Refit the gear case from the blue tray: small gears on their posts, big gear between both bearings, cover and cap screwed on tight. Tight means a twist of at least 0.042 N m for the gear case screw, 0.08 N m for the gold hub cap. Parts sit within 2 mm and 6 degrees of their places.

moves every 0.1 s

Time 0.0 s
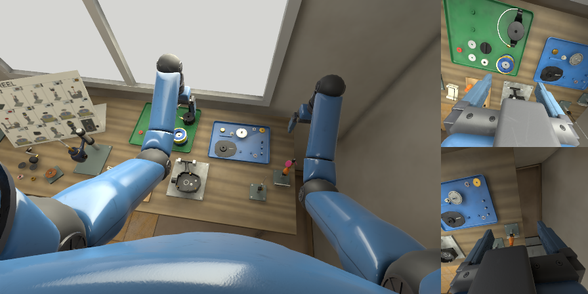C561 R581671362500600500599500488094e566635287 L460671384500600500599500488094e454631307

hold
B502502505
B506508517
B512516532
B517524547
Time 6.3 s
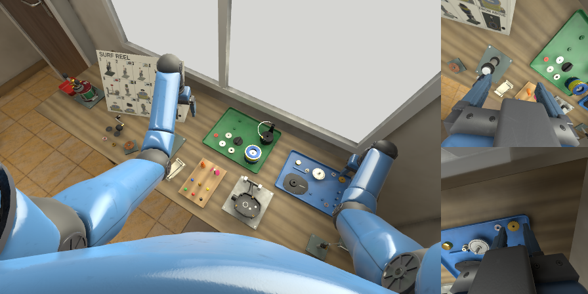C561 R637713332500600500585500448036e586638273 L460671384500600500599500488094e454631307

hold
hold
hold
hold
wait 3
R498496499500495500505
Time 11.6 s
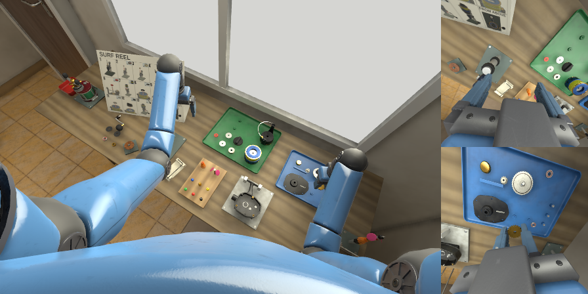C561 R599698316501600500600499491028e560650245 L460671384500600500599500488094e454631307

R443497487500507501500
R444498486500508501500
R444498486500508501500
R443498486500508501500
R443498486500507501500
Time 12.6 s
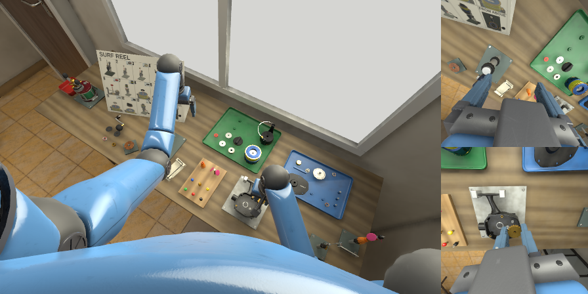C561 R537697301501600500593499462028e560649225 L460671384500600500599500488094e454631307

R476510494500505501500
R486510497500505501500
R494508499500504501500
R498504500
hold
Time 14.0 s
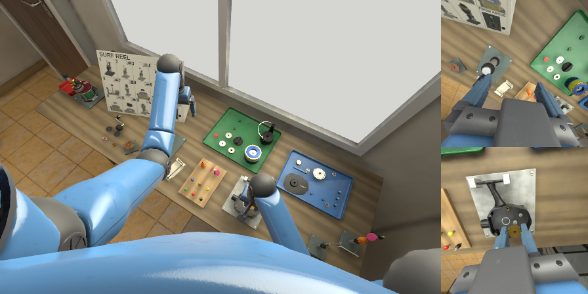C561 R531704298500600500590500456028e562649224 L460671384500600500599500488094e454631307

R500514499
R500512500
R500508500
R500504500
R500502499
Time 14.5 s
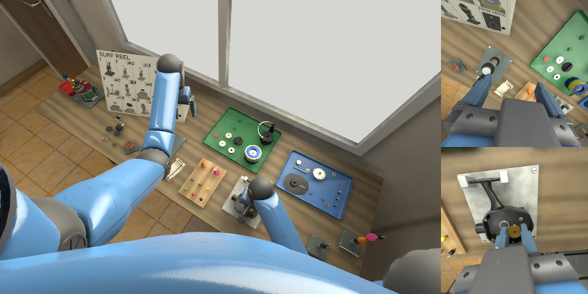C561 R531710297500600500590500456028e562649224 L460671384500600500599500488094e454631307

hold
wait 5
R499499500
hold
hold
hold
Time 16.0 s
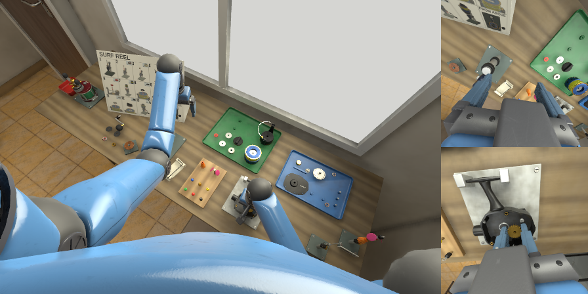C561 R531713297501600500590499456028e562649224 L460671384500600500599500488094e454631307

R500502500
hold
R499502500
hold
hold
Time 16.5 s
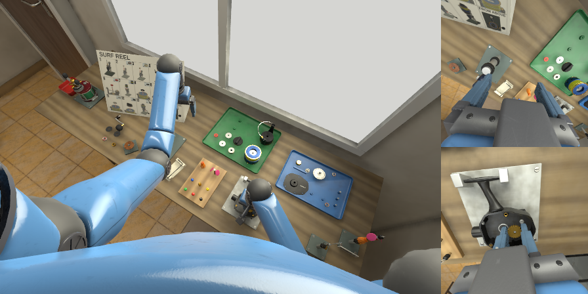C561 R530714297501600500590499456028e562649225 L460671384500600500599500488094e454631307

hold
R500500500
R500501500500500500510
R500501500500500500504
hold
hold
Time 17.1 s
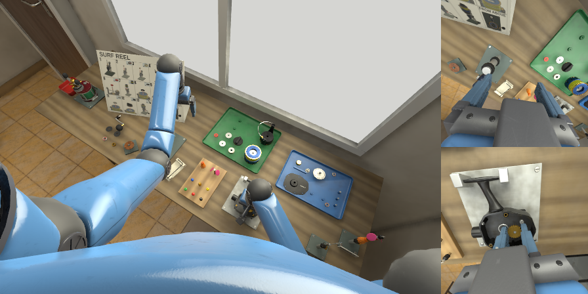C561 R531714298501600500590499456028e562649225 L460671384500600500599500488094e454631307

hold
hold
R500499500
R500496500
R500491500
R502483501
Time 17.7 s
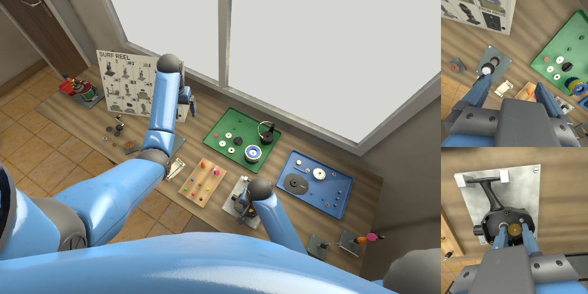C561 R531711298501600500590499456032e562649225 L460671384500600500599500488094e454631307

R505477503500500500485
R517478511
R531482521
R540488527
R545493530
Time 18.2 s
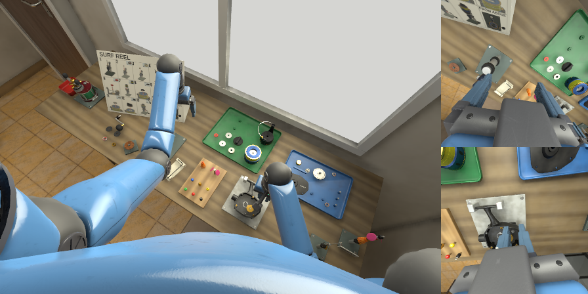C561 R543702306500600500590500456020e558650228 L460671384500600500599500488094e454631307

R547497532
R547499532
R548499531
R548500531
R548500532
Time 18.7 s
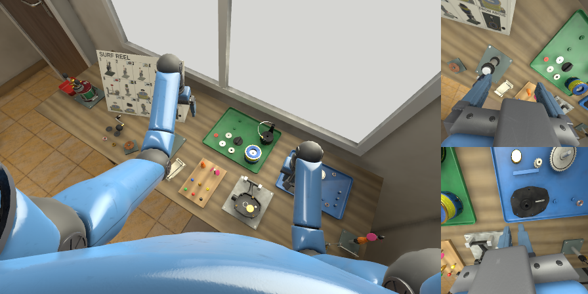C561 R571701325500600499590500456017e557650245 L460671384500600500599500488094e454631307

R547501532
R547504532
R546507530
R540512527
R532517522
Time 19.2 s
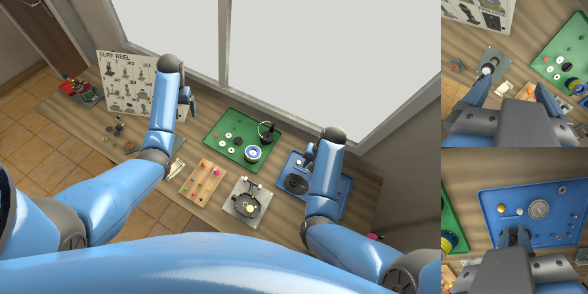C561 R593704340500600499590500456017e566646265 L460671384500600500599500488094e454631307

R521520514
R511520507
R504516503
R501510501
hold
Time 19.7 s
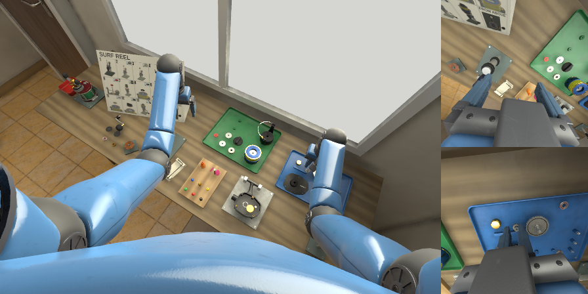C561 R599713344500600500590499456017e570643271 L460671384500600500599500488094e454631307

hold
hold
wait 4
R501501498
R503503498
R502505498
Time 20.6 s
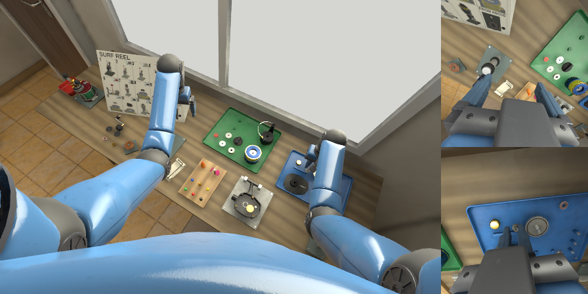C561 R600714344501600500590499456017e570643271 L460671384500600500599500488094e454631307

R501506499
R500508500
R500508500
R500507500
R500506500
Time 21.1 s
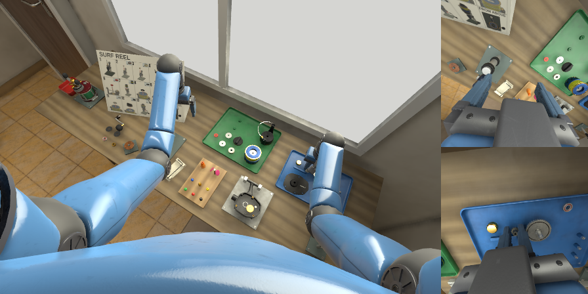C561 R600718344500600500590499456017e570643272 L460671384500600500599500488094e454631307

R500503500
R500501499
hold
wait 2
R499500500500500501482
hold
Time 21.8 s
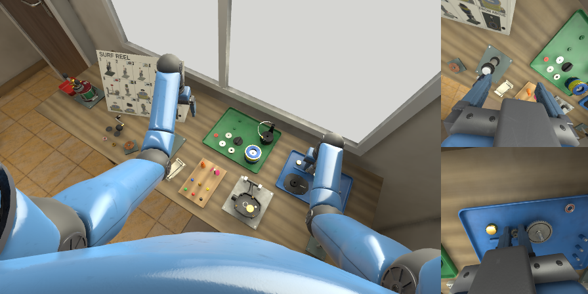C561 R600719344500600500590500456017e570643272 L460671384500600500599500488094e454631307

R500500500
hold
hold
hold
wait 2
R500495500
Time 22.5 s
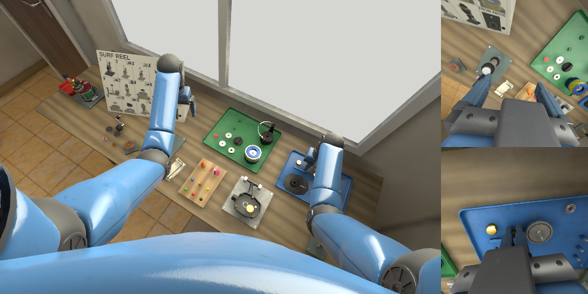C561 R600719344500600500590500456009e570643272 L460671384500600500599500488094e454631307

R500490500500499500500
R499482499500490500500
R497475497500480500500
R488470492500473500500
R478468485500468500500
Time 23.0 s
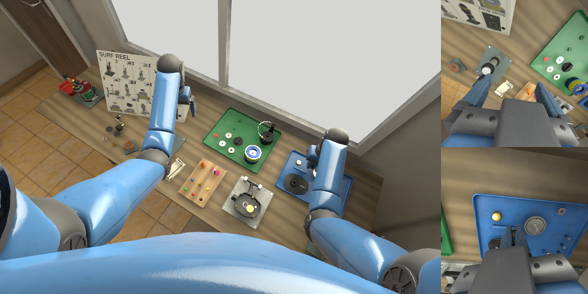C561 R598708342500600500598500482009e568644268 L460671384500600500599500488094e454631307

R467473478500463500500
R458481472500460500500
R454490469500458500500
R453495469499457500500
R453499469499456501500
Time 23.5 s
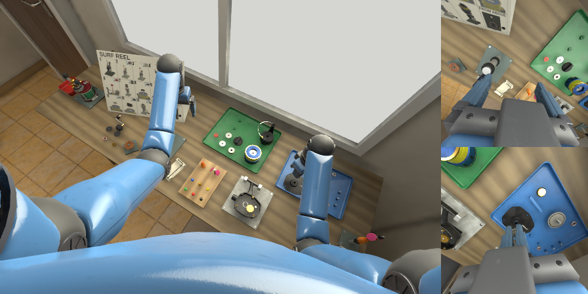C561 R576699327501600500584499555009e559650250 L460671384500600500599500488094e454631307

R453500469500456501500
R453501468500458500500
R453501468500460500500
R453503468499462501500
R454505469499465501500
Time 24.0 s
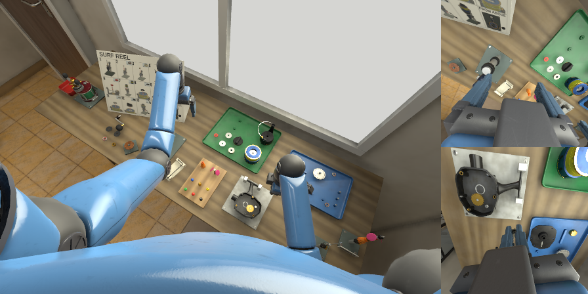C561 R550699310501600500520500598009e557650231 L460671384500600500599500488094e454631307

R459508473500470501500
R465512477500476501500
R477516485500487501500
R488519492500496501500
R495516497
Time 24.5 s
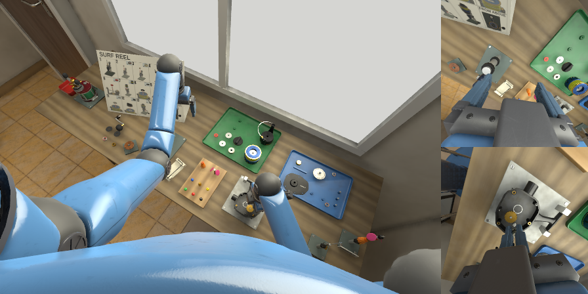C561 R535707299500600500484500599009e561649224 L460671384500600500599500488094e454631307

R498510499
hold
R500501500
hold
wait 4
R500502500
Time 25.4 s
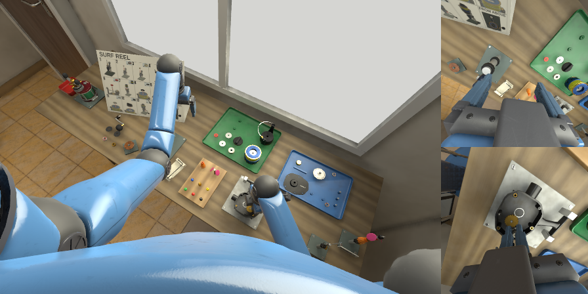C561 R534709299500600500484500599009e561649223 L460671384500600500599500488094e454631307

R500504500
R500503500500500499500
R500503500
hold
R500502500
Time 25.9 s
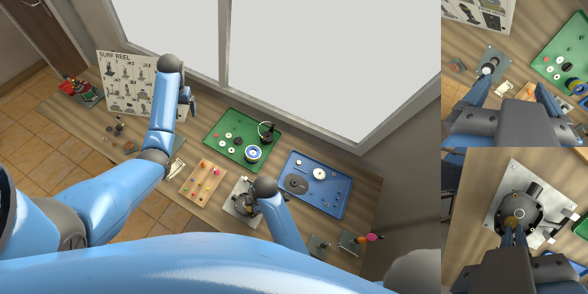C561 R534711299501600500484500599009e561649224 L460671384500600500599500488094e454631307

hold
R499502500
hold
hold
hold
R500501500
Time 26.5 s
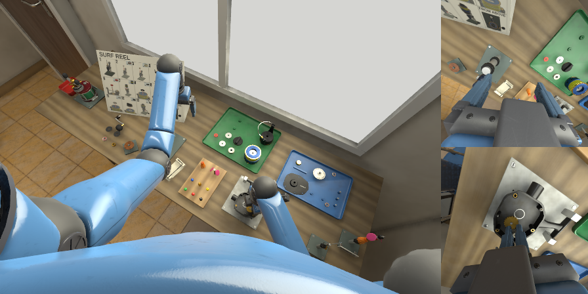C561 R534712299501600500484500599009e561649224 L460671384500600500599500488094e454631307

R500501500500500501510
R500501500500500500507
hold
hold
hold
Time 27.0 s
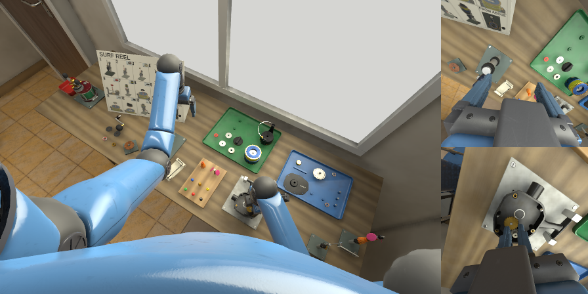C561 R535712299501600500484500599016e561649224 L460671384500600500599500488094e454631307

hold
R500499500
R500495500
R501490499500502500500
R504484499500510500500
R511480500500520500507
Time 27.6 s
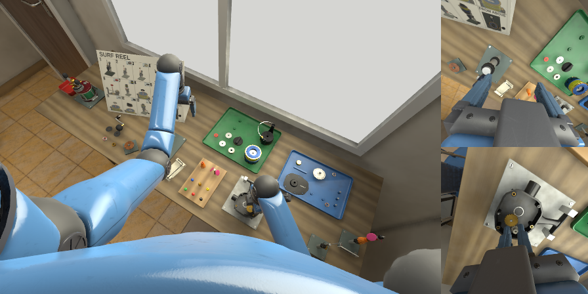C561 R535708299500600500491500600016e561649223 L460671384500600500599500488094e454631307

R525481501500528500500
R539485501500532500500
R551491501500536500500
R559495501499539500500
R562497502500541500500
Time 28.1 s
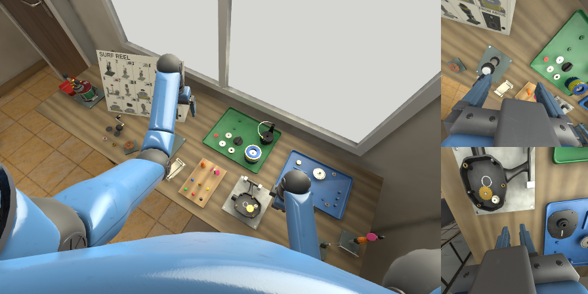C561 R558701300499600500552501585023e556649221 L460671384500600500599500488094e454631307

R563499503500542499500
R563501502499542499500
R563501502500540499500
R562504502500537499500
R561508501499535499500
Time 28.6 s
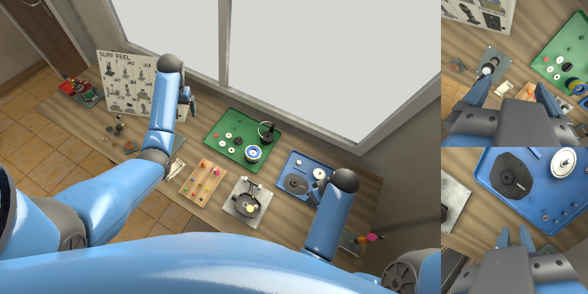C561 R592702301499600500597501525023e553650232 L460671384500600500599500488094e454631307

R552513501499530499500
R541517501500524499500
R526520501500514499500
R513520501
R505515500
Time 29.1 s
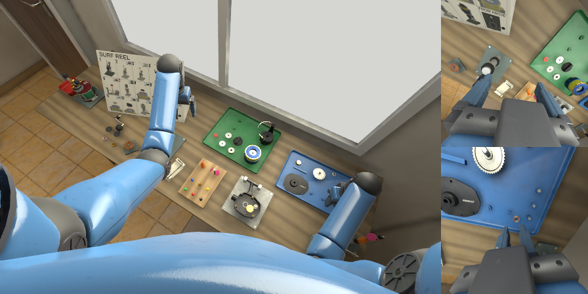C561 R611711302499600500599501489023e559650241 L460671384500600500599500488094e453631307

R502509500
R500504500
hold
hold
hold
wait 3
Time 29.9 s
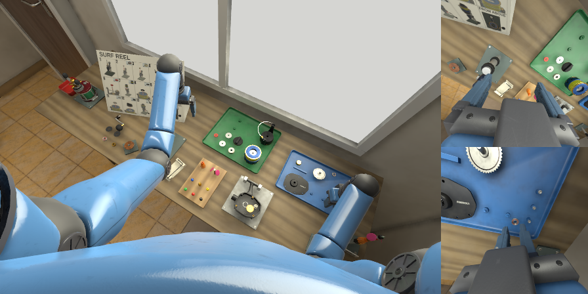C561 R611714302500600500599500489023e559650242 L460671384500600500599500488094e454631307

R501505500
R503510500
R502511500
R501511500
R500509500
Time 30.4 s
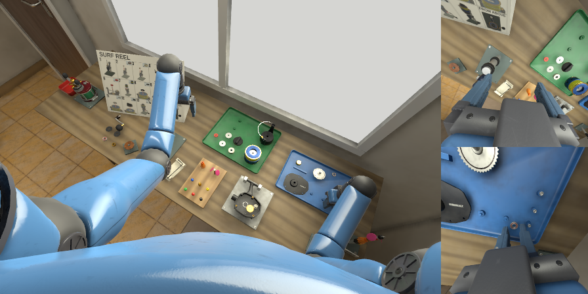C561 R612718302499600500599501489023e560650242 L460671384500600500599500488094e454631307

R500506500
R499504500
hold
hold
R500500500500500499477
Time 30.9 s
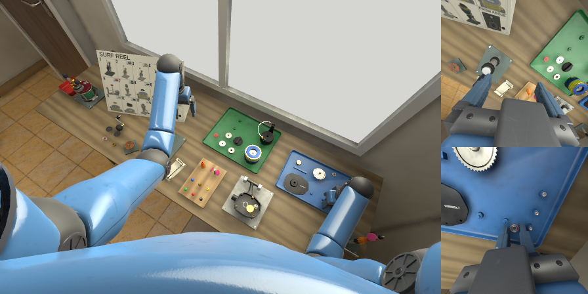C561 R612720302500600500599500489023e560650243 L460671384500600500599500488094e454631307

hold
hold
hold
hold
hold
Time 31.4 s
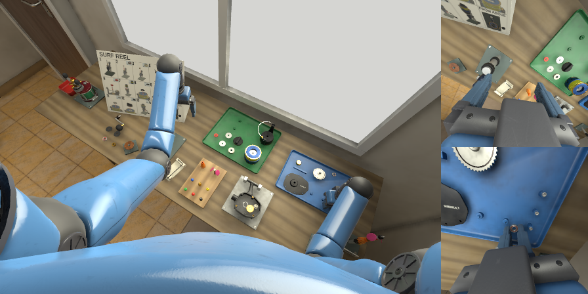C561 R612720302500600500599500489016e560650242 L460671384500600500599500488094e454631307

hold
hold
R500495499
R500490499500501500500
R499483500500509501500
R496475500500517501500
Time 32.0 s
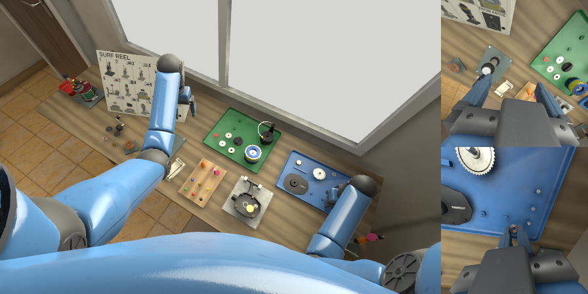C561 R612715302500600500598500480016e560650242 L460671384500600500599500488094e454631307

R486469500500523500500
R474468501500528500500
R462474500500531500500
R453482500500533500500
R448490501500536501500
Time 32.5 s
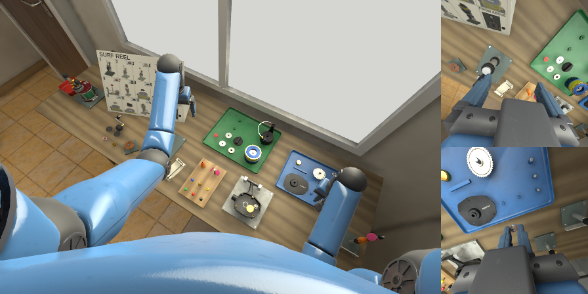C561 R593701302501600500571499430016e554650234 L460671384500600500599500488094e454631307

R447495501500538501500
R447498501500538501500
R448500501501537501500
R449501500501537501500
R448501500500537501500
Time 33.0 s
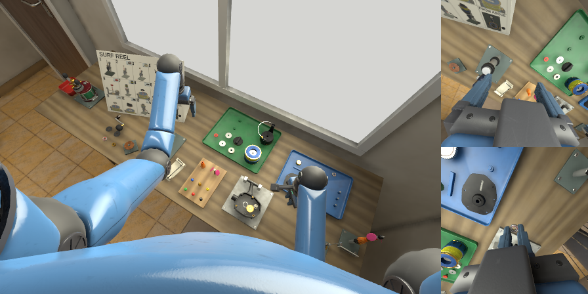C561 R564700302501600500508500400016e554649224 L460671384500600500599500488094e454631307

R447501501500536501500
R446501501500535501500
R446503501500533501500
R447505502500530501500
R451509501500526501500
